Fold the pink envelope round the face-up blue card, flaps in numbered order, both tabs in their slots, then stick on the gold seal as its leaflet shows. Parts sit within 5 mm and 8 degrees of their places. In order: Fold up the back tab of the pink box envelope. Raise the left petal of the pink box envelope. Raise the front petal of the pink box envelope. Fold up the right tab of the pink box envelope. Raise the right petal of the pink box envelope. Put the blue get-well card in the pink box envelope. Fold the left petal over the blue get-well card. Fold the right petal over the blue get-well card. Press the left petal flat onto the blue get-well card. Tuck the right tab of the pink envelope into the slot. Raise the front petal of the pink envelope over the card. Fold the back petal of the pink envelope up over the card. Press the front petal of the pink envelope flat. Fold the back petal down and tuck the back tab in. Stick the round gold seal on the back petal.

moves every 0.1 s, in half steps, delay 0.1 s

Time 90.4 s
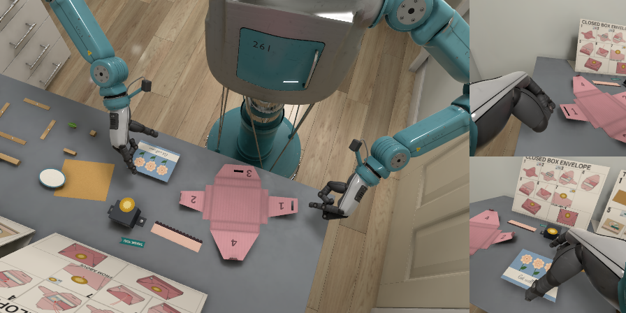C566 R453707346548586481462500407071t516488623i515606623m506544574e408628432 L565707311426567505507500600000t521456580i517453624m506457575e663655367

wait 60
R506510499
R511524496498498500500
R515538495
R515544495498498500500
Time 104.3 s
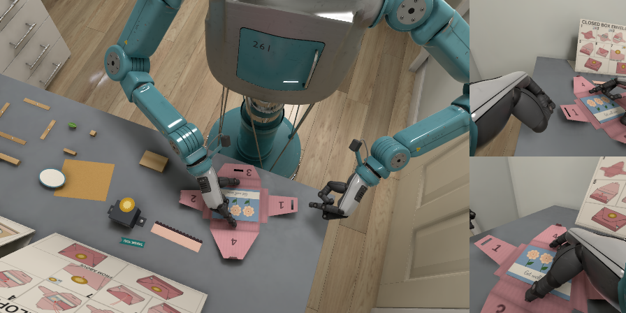C566 R514718315562578494492499400072t515487623i515606624m506543574e441684400 L564707311426567505507500600000t521456580i517453624m506457575e663655367

R490454502494500501500
R482450503486500502500
R474456503482498503500
R470466503484498503500
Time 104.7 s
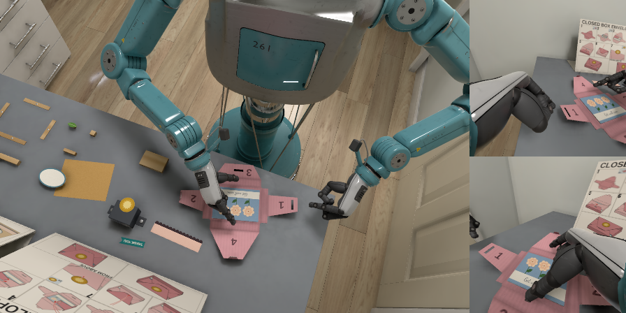C566 R512710315562578490492494400072t515487623i515606624m506543574e438682401 L565707311426567505507500600000t521456580i517453624m506457575e663655367

R480480502490500502500
R494492501
hold
R500500500
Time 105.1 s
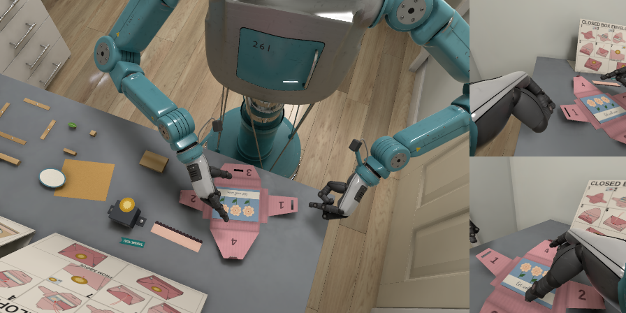C566 R508705315561578485493486401072t515487623i515606624m506543574e435680403 L565707311426567505507500600000t521456580i517453624m506457575e663655367

hold
Rt505503501i501503499m500500501
Rt532523502i503513494m499499515
Rt556553490i506522488m498529545
Rt552579470i509532477m498582543
Rt516588454i508525481m499601512
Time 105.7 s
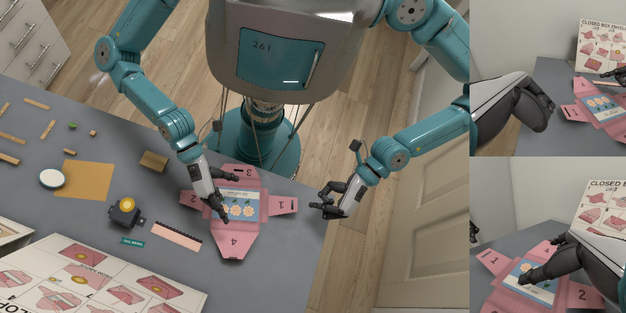C566 R508705315561578485493486401056t550509624i518616620m505546596e435680403 L565707311426567505507500600000t521456580i517453624m506457575e663655367

Rt483567461m500574485
Ri502506494
Rt488510496i500499501m500507494
Rt496495504i494478517m500481511
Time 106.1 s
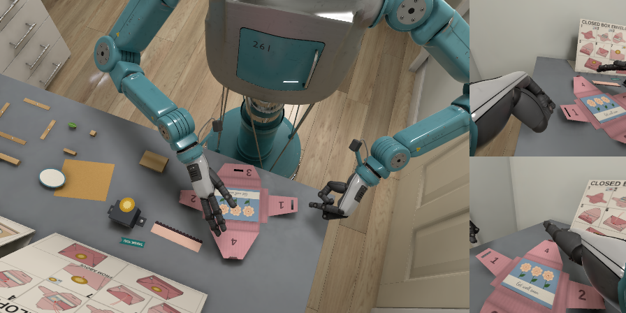C566 R508705315561578485493486401028t561600577i526640602m504646609e435680403 L564707311426567505507500600000t521456580i517453624m506457575e663655367

Rt495480511i491445527m500433515
Rt485467510i492423520m501405483
Rt473458502i498433505m502424457
Rt472462496i501462497m502466458
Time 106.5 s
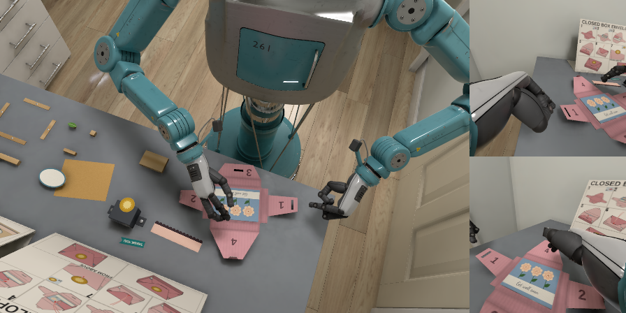C566 R508705315561578485493486401000t551583587i516588628m504578620e435680403 L565707311426567505507500600000t521456580i517453624m506457575e663655367

Rt481477494
Rt490488496i500497499m500498493
Rt494497496m500500495
R496514503490500502500t497498498 L502510502
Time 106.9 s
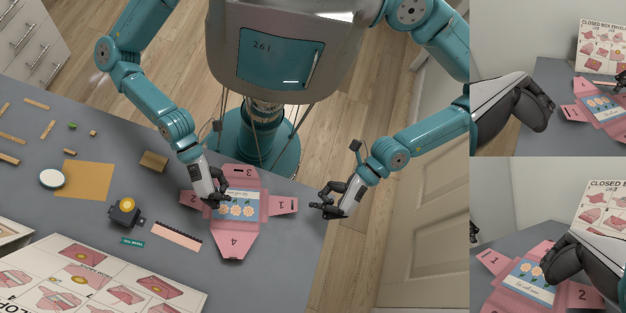C566 R508705315561578485493486401000t524546584i517550625m506543578e435680403 L565707311426567505507500600000t521456580i517453624m506457575e663655367

R489536506476500502500t499499499 L504528501500500502500
R487554508466500502500t499499499 L500546502
R489556508462500503500 L491558504501500504500
R495552507470500501500t499500499 L478550504501500504500
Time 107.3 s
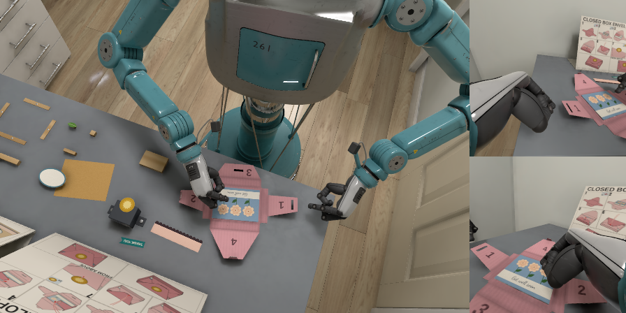C566 R506711316560576474493472404000t522544581i517548625m506544575e436683410 L565712311425566505507500600000t521456580i517453624m506457575e662658368

R499542504 L468530504
R500526502 L462504503499500504500
R500512500i500499500 L458482503499500508500
L458474503502500510500
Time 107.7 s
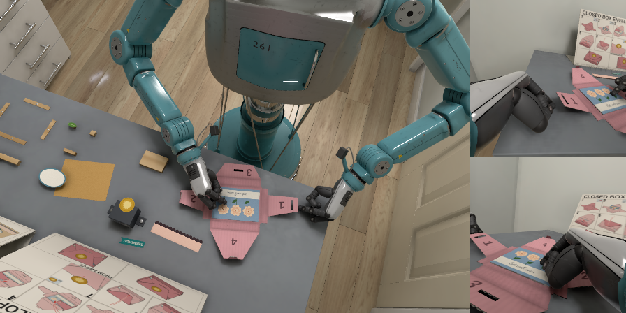C566 R506719316560571463494459409000t521544580i518548625m506544575e441687417 L559719312423564506507500600000t521456580i517453624m506457575e657667369

L458478501502500512500
L458496501500500512500
Ri499500500 L456518502500500512500
L458528503
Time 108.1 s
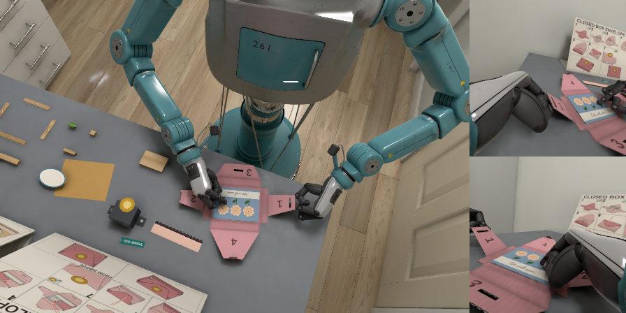C566 R506719316560571463494459409000t521544580i518547624m506544575e441687417 L550715313418558506507500600000t521456580i517453624m506457575e652672368

L464526502
L474512501e479516496
L482492499500500498500e490502488
L484478499499498494500e497494482
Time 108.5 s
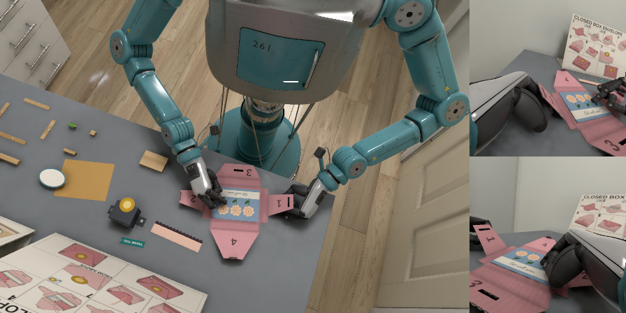C566 R506719316560571463494459409000t521544580i517548624m506544575e441687417 L542719313417555506507500600000t521456580i517453624m506457575e646678369

L480476502500500490500e492492477
Ri499500500 L474478503500500486500e485494472
L468480502499500482500
L468488502499500482500i499498501
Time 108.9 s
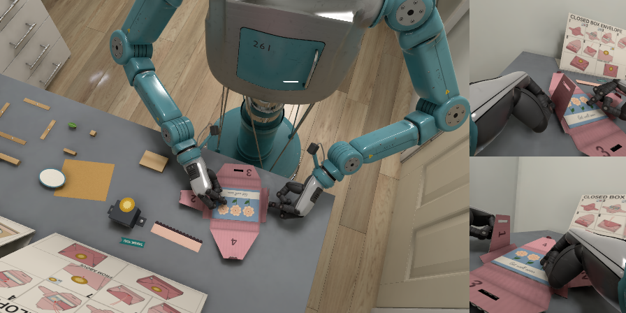C566 R506719316560571463494459409000t521544580i517548625m506544575e441687417 L538715313420560505507500600000t521456580i517453624m506457575e644677365

L474494501499500484500
L482498501500500488500
Li500499500
Li500501500
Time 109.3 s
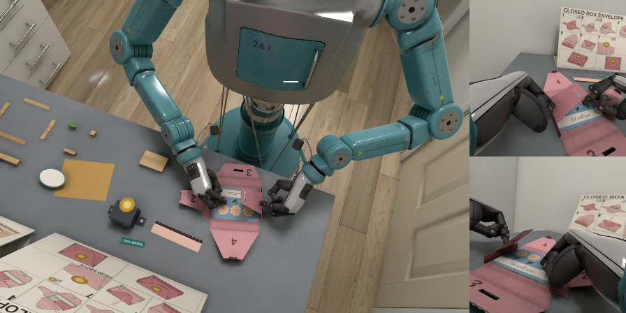C566 R506719316560571463494459409000t521544580i517548625m506544575e441688417 L533713314428569505507500600000t521456580i517452625m506457575e639678359

L500502498
Li500501500
hold
Li500499500
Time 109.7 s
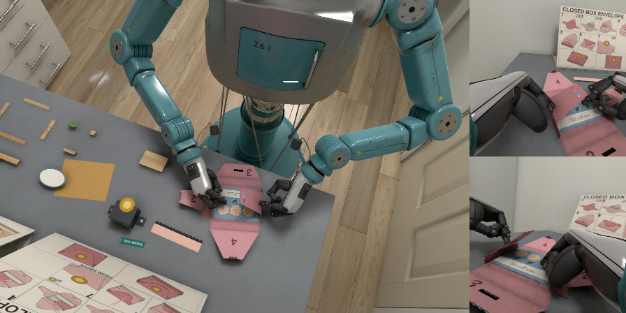C566 R506719316560571463494459409000t521544580i517548625m506544575e441687417 L533713314428570505507500600000t521456580i517452624m506457575e638678359

hold
hold
Li499497501
hold
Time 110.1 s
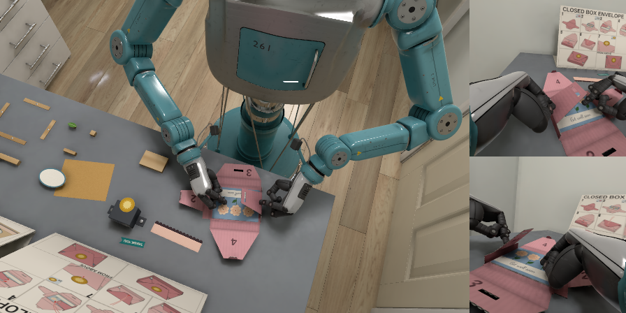C566 R506719316560571463494459409000t521544580i517548625m506544575e441687417 L533714314428569505507500600000t521456580i518454624m506457575e638678359

L508502499
L524502498i499497501
L538504497
L547504500
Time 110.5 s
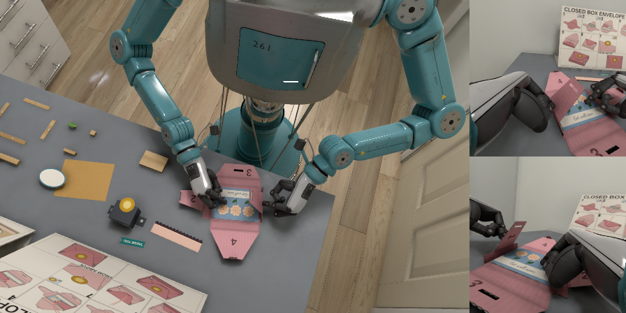C566 R506719316560571463494459409000t521544580i517548625m506544575e441688417 L536714314428570505507500600000t521456580i517451625m506457575e640677360

L540500517495500495500i500501500
L524494543487498486500
R500500500 L498488571479494475500e493526530
R500480500 L474480594471490464500e455556530
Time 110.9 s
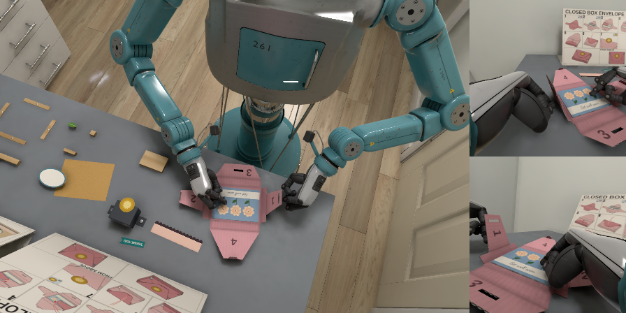C566 R506719316560571463494459409000t521544580i517548625m506544575e441687417 L543713319433575500506506600000t521456580i517452625m506457575e647675365

R490458500504500499500 L443476579464488460500e402578519
R469444499509500494500i500499500 L412480540464488458500e352580500
R441442500517498491500 L403494491464488458500e340556480
R413442501524496488500 L418510449466490459500e363526469
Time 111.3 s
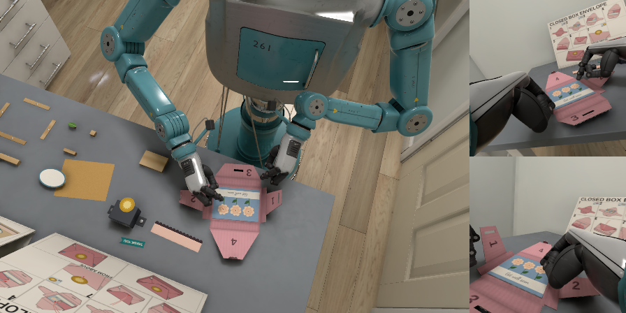C566 R502710316561572467493464407000t521544580i517547624m506544575e436684416 L531710331458587475503528596000t521456580i517452625m506457575e629688368

R411454503524496486500i500501500 L447518440474492468500e410506471
R434478504516498489500 L477516461484496480500
R454496502511500494500 L493512481490498490500
R462502503509498494500 L498512486495498493500
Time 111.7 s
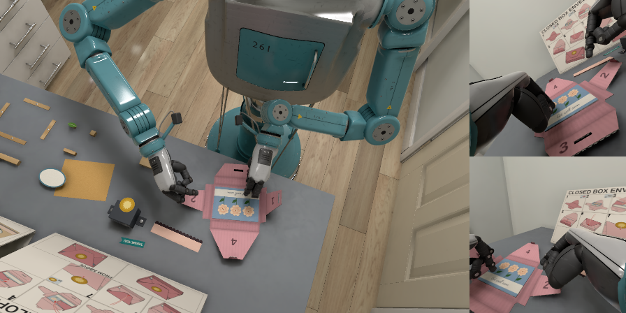C566 R486703317567571478492477403000t521544580i517548624m506544575e419664412 L522713321477588459505543590000t521456580i517452625m506457575e608691363

R462504503509498494500 L498512486495498495500
R462504501507498495500e476436480 L496512487495498495500
R464506500508500497500 L496512489495500495500
R465516500509500496500 L499510492497500496500
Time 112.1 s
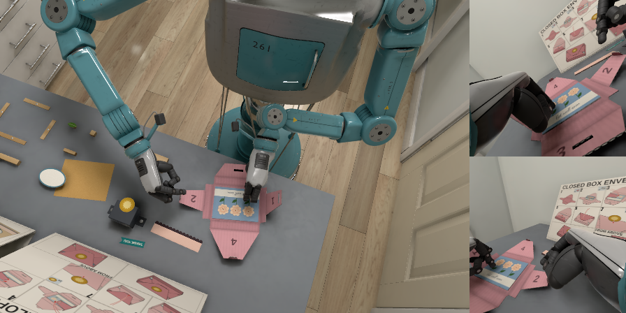C566 R478703318570569483492483402000t521544580i517548624m506544575e413652409 L522716318482588455506546588000t521456580i517452625m506457575e606691362

R476530500511500494500e504508499 L500510498
R484536501509498494500e511530504 L500512500
R484536501507498495500e512536508 L500512500
R482536501509498494500e514536508 L500512500
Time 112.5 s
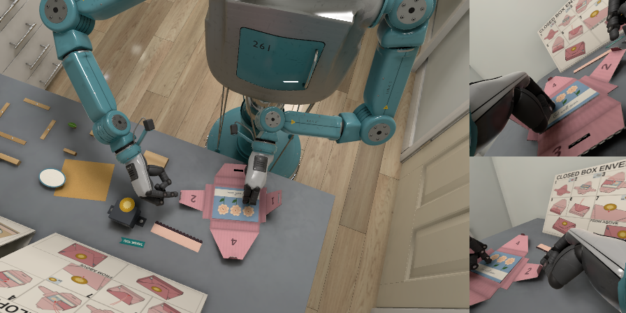C566 R473709318572568488492490401000t521544580i517548624m506544575e413651408 L522718317483587455506547588000t521456580i517452625m506457575e605691363

R490538500509500494500e514534502 L500510502i500501500
R506546499511500494500
R518546497511498494500
R514526498
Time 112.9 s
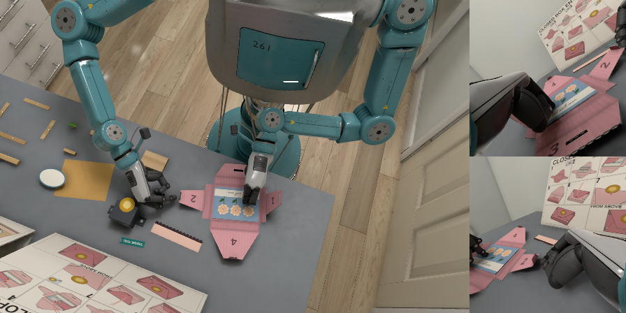C566 R473718318576565493493498400000t521544580i517548624m506544575e417659409 L522719317483587454506547588000t521456580i517451625m506457575e605692363

R504508499
Ri499503501
Ri499503501
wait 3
R512502498
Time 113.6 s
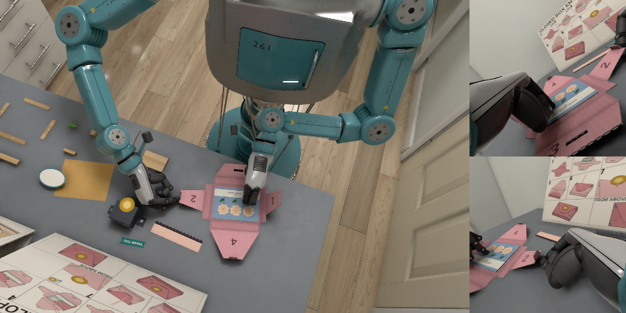C566 R474719318576564495493500400000t521544580i517548624m506544575e418661407 L522719317483587454506547588000t521456580i517452625m506457575e605692363

R522502498
R524494498501500496500i500502501
R518486499501500492500
R524484498498500488500i500497499 Li500502499
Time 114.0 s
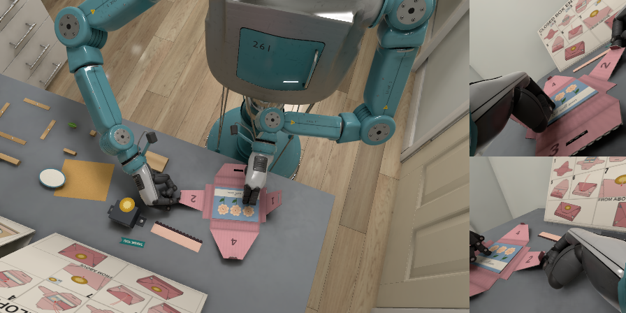C566 R477719318577564495493500400000t521544580i517550625m506544575e418661406 L522719317483587454506547588000t521456580i517452625m506457575e605692363

R530490499500500486500i500497499
R530502499500500488500 Li500501500
R526512497498500490500
R528518497499500494500 Li500499500
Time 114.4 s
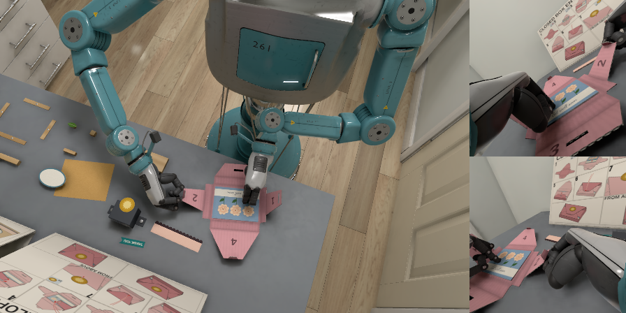C566 R483717318582557495493500400000t521544580i517548625m506544575e420664406 L522719317483587454506547588000t521456580i517453624m506457575e605692363

R528516497
R522500496500500502500
R516484497501500504500i500499500
R518476499501500508500
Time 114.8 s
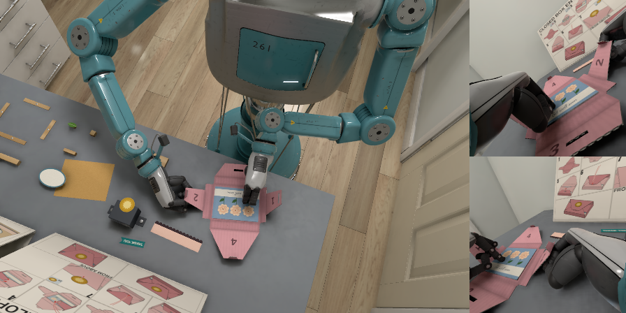C566 R488719317583555494493500400000t521544580i517548624m506544575e423667405 L522719317483587454506547588000t521456580i517453624m506457575e605692363

R522478498500500510500
R532480498499498508500i500501500
R533486500501498506500
R514494500501500508500e504400418
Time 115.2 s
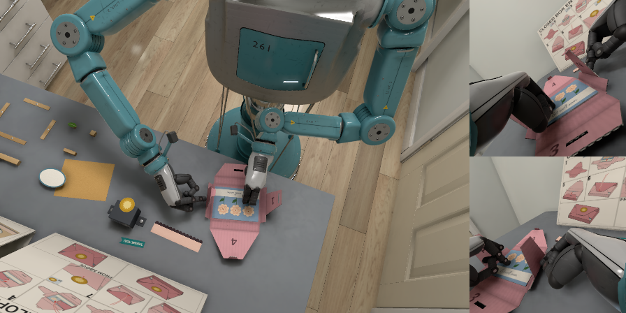C566 R493715317580560494493500400000t521544580i517546624m506544575e419655396 L522719317483587454506547588000t521456580i517453624m506457575e605692363

R500498500502502510500e510424439
R502498500502500510500
R512498500502500510500
R520498498502500512500i499503501
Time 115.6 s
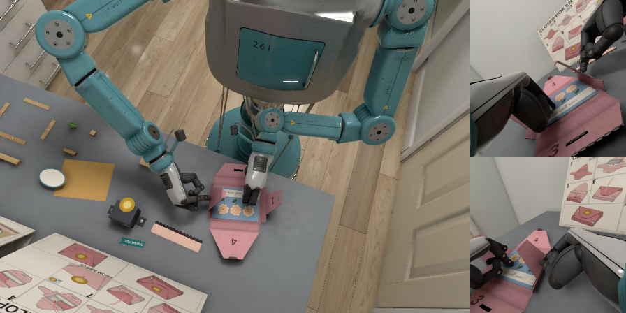C566 R495713317577564494493500400000t521544580i518546624m506544575e420639383 L522719317483587454506547588000t521456580i517453624m506457575e605692363

R516500499502500514500 Li499498500
Ri499504501
Ri499504501
R500502500i499504501
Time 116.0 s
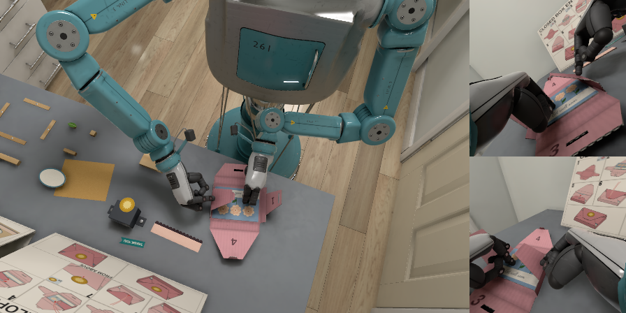C566 R498713316572570495493500400000t521544580i517547624m506544575e424631375 L522719317483587454506547588000t521456580i517453624m506457575e605692363

Ri499505502 Li499497500
Li499497500
Li499496500
Li499495501
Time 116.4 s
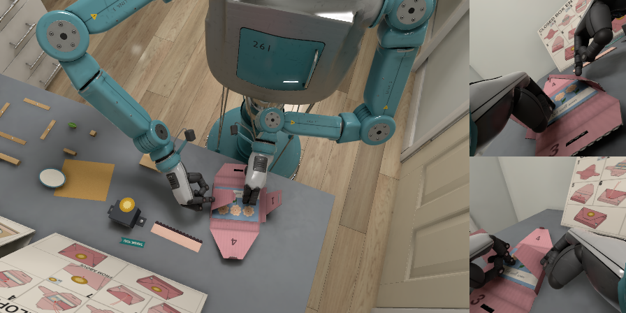C566 R498713316572570495493500400000t521544580i517549625m506544575e424631375 L522719317483587454506547588000t521456580i517453624m506457575e605692363

Ri499503501 Li499495501
Li499495501
Ri500501500 Li499495501
Li499494501
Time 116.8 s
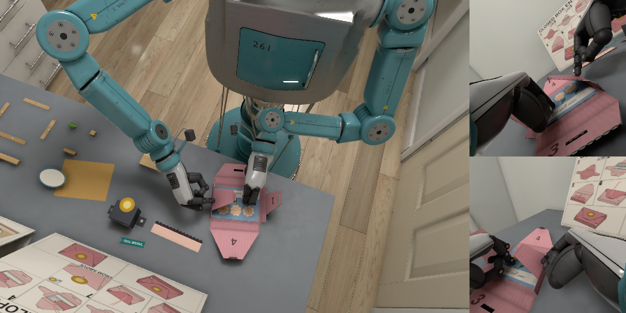C566 R498713317572570495493500400000t521544580i516552626m506544575e424631375 L522719317483587454506547588000t521456580i517452625m506457575e605692363

R498502500 Li499494501
R484502501 Li499494501
R466504502i500498500e473522541 Li499494501
R455506508i500498500 Li499494501
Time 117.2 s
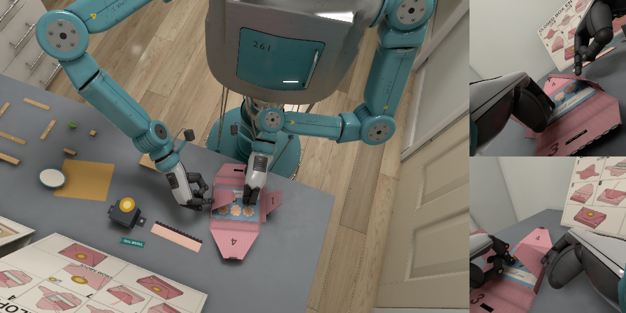C566 R497713317572570495493500400000t521544580i517552625m506544575e424632376 L522719317482587454506547588000t521456580i517451625m506457575e605692363

R455506510i500497499 Li499492501
R468502506i501497499 L502492498
R482500501 L502476498
R489494498 L506466513508502509500i499497500
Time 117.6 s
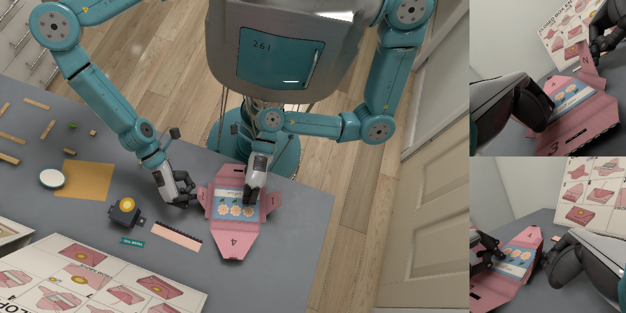C566 R488714318572570495493500400000t521544580i517547624m506544575e418636385 L522718317483587455506547588000t521456580i517449625m506457575e605691363

R491490497 L519464537516504520500i500503499
R495486497 L549470556524508530500i501503499e580498516
R498486498 L578478563531510537500i500502500e624484525
R498486498 L604490535536512540500i500498501e661456524
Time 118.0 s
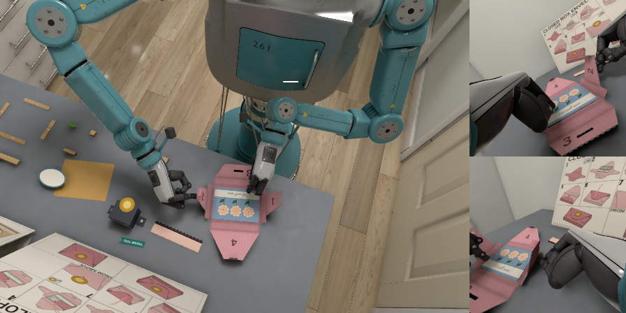C566 R486712318572570495493500400000t521544580i518546624m506544575e417636387 L526711324470589464504538592000t521456580i517453624m506457575e614691365

R498484500 L611496499536512542500i500499500e676418518
R498486500 L589496452536512540500
R500486498 L552490418533510539500
R500490498 L513486414528508534500
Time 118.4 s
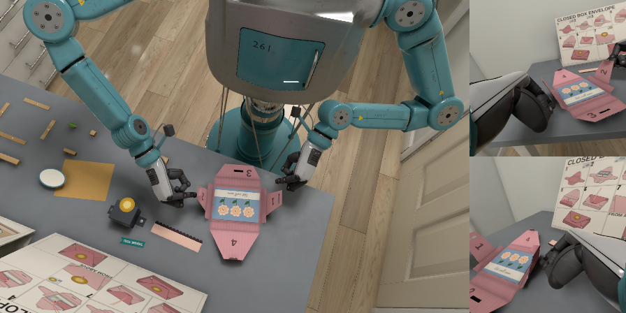C566 R486709317572570495493500400000t521544580i518546624m506544575e416633387 L545709326443582490504515599000t521456580i518453624m506457575e646677368

R500490500 L486486433521506527500
L484490464513502514500
R500498500 L492496487
L500500498500500500500
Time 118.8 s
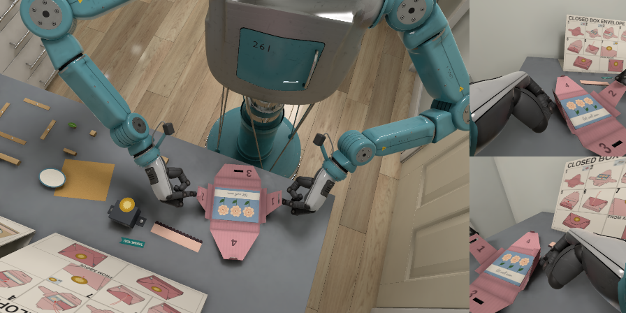C566 R486707317572570495493500400000t521544580i518546624m506544575e416631387 L545706313428570505507500600000t521456580i518453624m506457575e649670361

hold
hold
hold
hold
R508498497 L472490501
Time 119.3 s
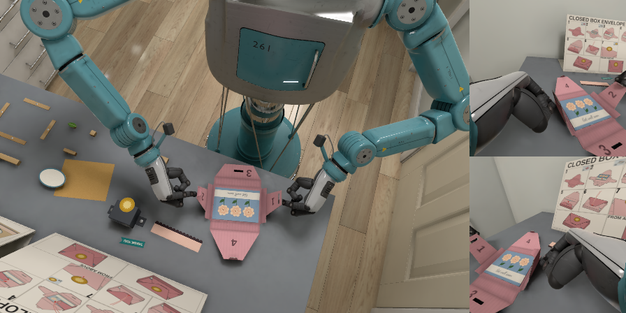C566 R486707317572570495493500400000t521544580i518546624m506544575e416631387 L545706313428570505507500600000t521456580i518453624m506457575e649670361

R517494495 L445480502e457520473
R532490494 L435484501499500496500e443524467
R542486495 L438496503499500494500e441526474
R546488496501500504500 L440508505499500494500e438528481
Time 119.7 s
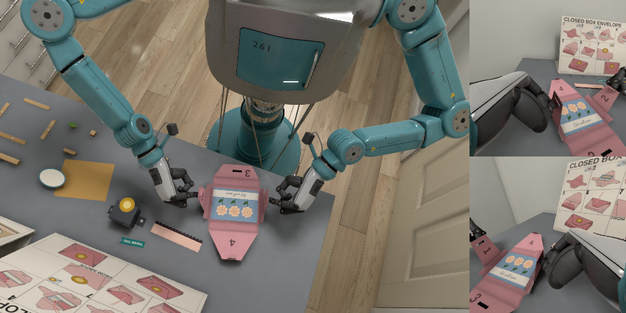C566 R489706317572569495493500400000t521544580i518546624m506544575e418628383 L536704313429570505507500600000t521456580i518453624m506457575e642673357

R542494497 L442518504499500492500e438528484
R538500497499500506500 L452526502498500490500i499497501e445524489
R536506498499500506500 L464532504500500490500e456518494
R540510497499500508500 L476532502500498490500e467512498
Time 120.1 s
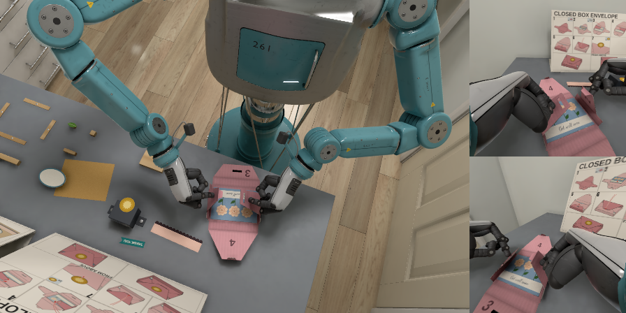C566 R498705316570571495493500400000t521544580i518546624m506544575e425622373 L524707314433574505507500600000t521456580i517452624m506457575e629679353

R540518499502500510500 L486530500499500492500i500498501e475510498
R534520498502500512500 L492522499499500494500
R526522497502500510500e537502469 L496514501499500496500i500501500
R518518499499500508500e523510482 Li500503499
